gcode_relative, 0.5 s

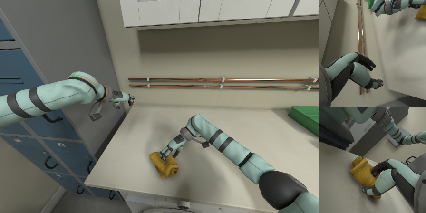R 442 71 24, -26 29 -92, -61 70 38, 42, tips 13 13 104, 18 68 105, 3 68 105. L 524 297 225, 47 34 -81, -67 74 -8, 39, tips 12 -13 105, 18 -65 105, 3 -65 106. Base. Head 15 24. Camera 167 25 481, 81 23 -54, 25 -97 -4

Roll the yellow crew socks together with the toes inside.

T1 G91 G1 X-3.3 Y3.9 Z0.2 A2.6 B2.0 C0.1 S0.0
T1 M100 (thumb) 3.9 39.1 -14.6
T1 M100 (index) -1.0 -28.2 -7.9
T1 M100 (middle) 0.1 -16.3 -3.8
T2 G91 G1 X0.0 Y0.0 Z0.0 A0.0 B0.0 C0.0 S39.1
